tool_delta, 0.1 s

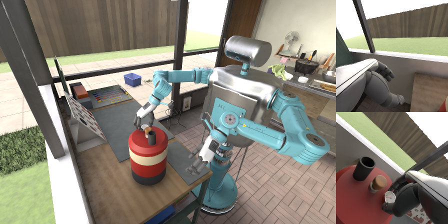R -93 531 667, 1 100 0, -89 0 -45, 31, tips 16 23 124, 21 69 125, 4 70 125. L 113 519 436, -53 84 12, 21 0 98, 53, tips 15 -13 124, 21 -81 126, 4 -81 126. Base. Camera 832, 3 55 84, 100 -5 0

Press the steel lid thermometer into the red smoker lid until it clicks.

R500499499500500502486t500507498i500496499m500498499 L500500500500500500499t500500500i500499500m500501500 B500500500
